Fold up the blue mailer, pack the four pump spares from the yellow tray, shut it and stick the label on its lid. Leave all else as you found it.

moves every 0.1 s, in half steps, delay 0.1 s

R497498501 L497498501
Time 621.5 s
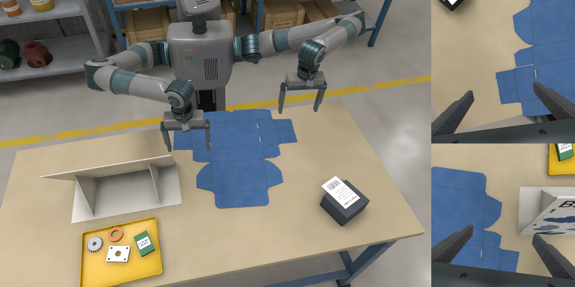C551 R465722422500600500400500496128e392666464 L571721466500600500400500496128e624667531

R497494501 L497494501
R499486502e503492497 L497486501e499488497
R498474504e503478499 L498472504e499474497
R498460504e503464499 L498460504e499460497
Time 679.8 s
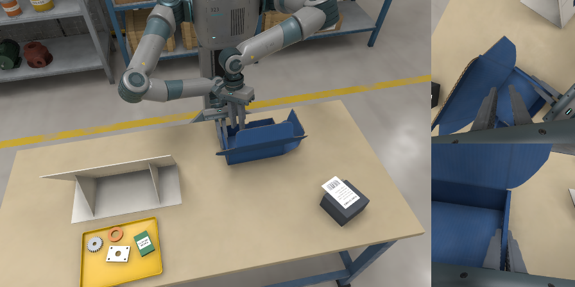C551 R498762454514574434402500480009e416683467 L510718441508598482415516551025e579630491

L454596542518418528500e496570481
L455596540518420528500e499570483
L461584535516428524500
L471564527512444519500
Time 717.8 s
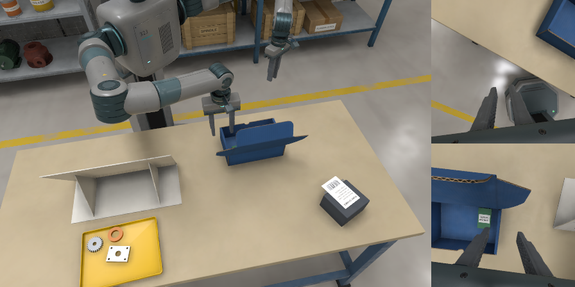C551 R491720440501600500401501484058e415641402 L554733532493599492433489427026e563657622

R428436401501506503500e402476476
R452456377
R472476361499506502500
R485500348499506502500
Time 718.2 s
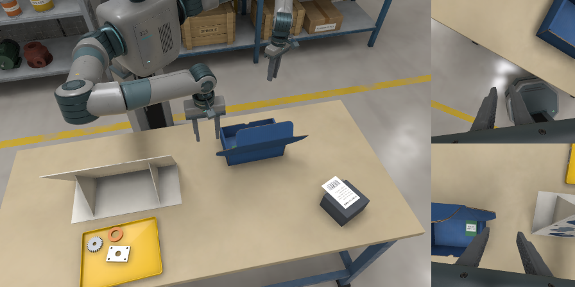C551 R482711423501600501401501486058e402638398 L554733532493599492433489427026e563657622

R486520341499506502500
R465534348497506501500e462532487
R439542362498506499500e447532485
R417544384498506499500e431532486
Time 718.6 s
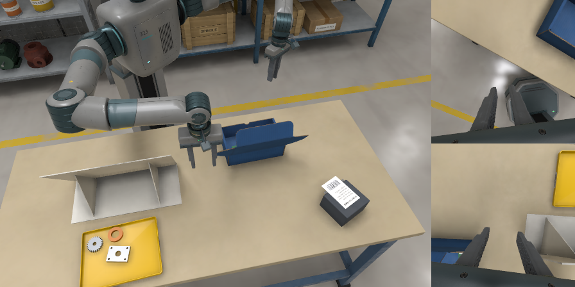C551 R477716392500600501400500491058e391644395 L555734532493599492433489427026e563657622

R406546400498506499500e425534488
R393548412e414534491
R383552418497506501500e408536494
R373554419497506501500e401536500
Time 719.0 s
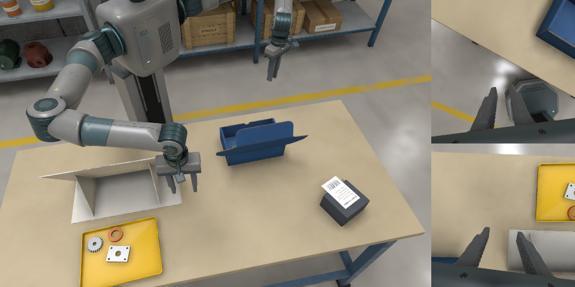C551 R461724377500600501400500493058e380648394 L554733532493599492433490427026e563657622

R367556423498506499500e403536503
R365558422500506500500e405536509
R365556422500506500500e415534512
R365556422499506502500e422528515
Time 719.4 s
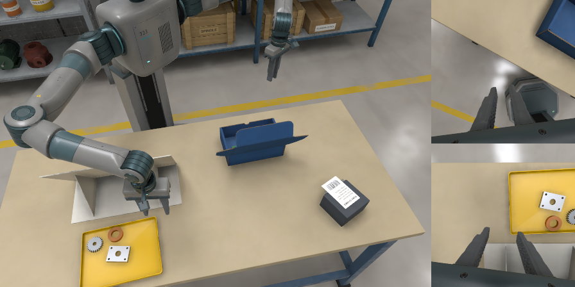C551 R438734363501600501400501497058e361655394 L554733532493599492433490427026e563657622

R365556422497506501500
R368554424
R377550428500504500500
R403540444500504500500
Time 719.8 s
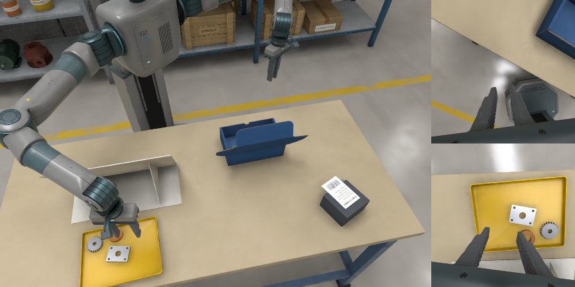C551 R414745348500600500400500500058e347660397 L554733532493599492433490427026e563658622

R432526462
R466510480497502501500
R485502494
R497498501
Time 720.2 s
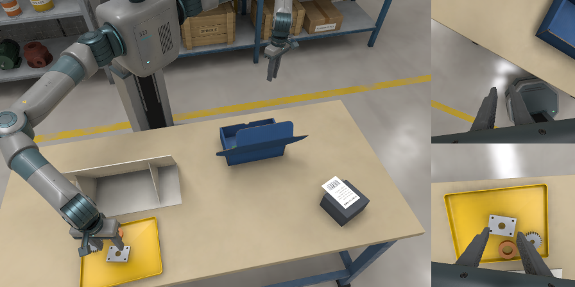C551 R402749341501600501400501502058e342663399 L554733532493599492433490427026e563658622

hold
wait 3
R501496503
R503496504
hold
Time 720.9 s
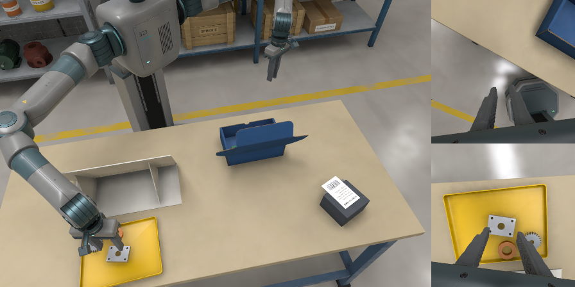C551 R402749341500600500400500502058e342663399 L554733532493599492433490427026e563658622

hold
R501498503
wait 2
R499498502500500500537
hold
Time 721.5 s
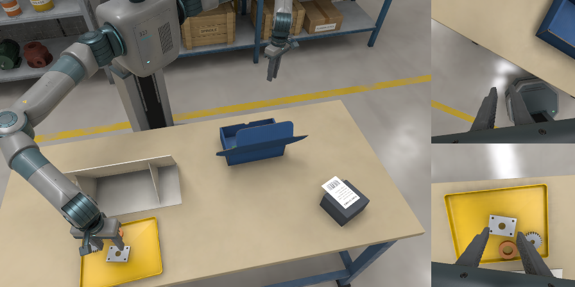C551 R403749341500600500400500502063e342663399 L554733532493599492433490427026e563658622

hold
hold
R501506503
R501522503
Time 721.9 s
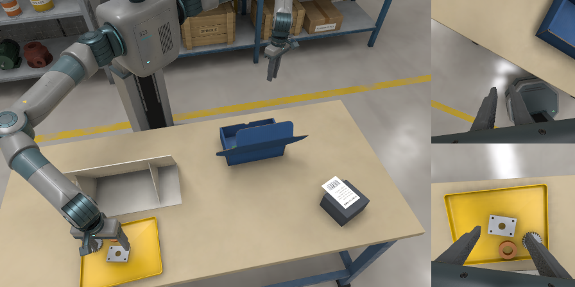C551 R403749341500600500400500502095e342663399 L554733532493599492433490427026e563658622

R503544504
R504560502e519516494
R502566501e525516491
R502556501e522516493
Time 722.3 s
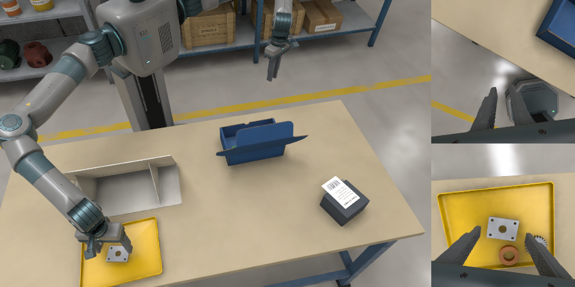C551 R403758342500600500400500502095e344665398 L554733532493599492433490427026e563657622

R499544502
R499528502
R499516502
hold
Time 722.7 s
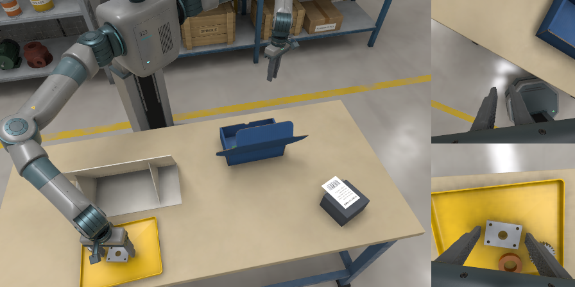C551 R404766342500600500400500502095e346668397 L554733532493599492433490427026e563657622

R499500502
hold
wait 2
R499498502500500500460
R499498502500500500460
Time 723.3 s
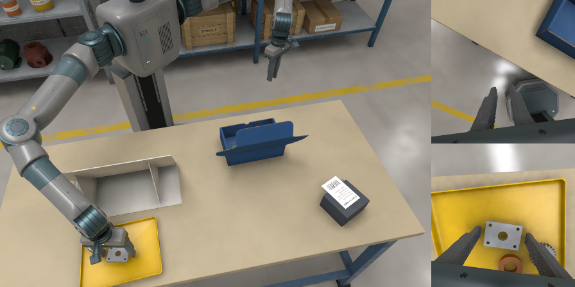C551 R404767342500600500400500502095e346668397 L554733532493599492433490427026e563657622

R499498502500500500460
R499498502500500500490
R499494502500500500490
R499474502500500500490
R503446504
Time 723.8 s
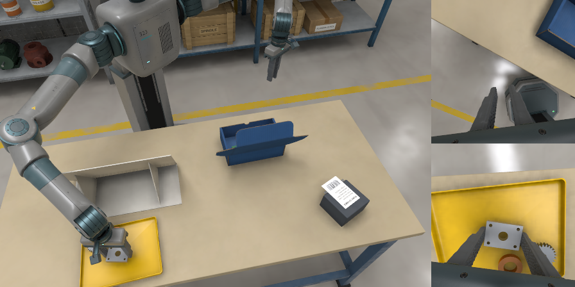C551 R403766341500600501400500502074e346668397 L554733532493599492433490427026e563657622

R534426522498498499500
R568420547
R602422568500496500500
R616426575502496501500e556468484
